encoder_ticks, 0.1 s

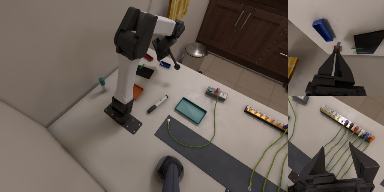R joints -34 -7 123 57 57 103, 353 -345 120, 38 39 -84, 70 -71 -1, 75. L joints -1 20 99 48 121 63, 450 356 50, 20 51 -84, -92 38 2, 6. Camera -105 43 632, 43 33 -84, 61 -79 0
1656,1972,3448,2699,2700,3219,75,2042,2273,3172,2593,3419,2764,6

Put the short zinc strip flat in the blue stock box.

1656,1972,3448,2699,2700,3219,75,2067,2361,3051,2727,3461,2962,3
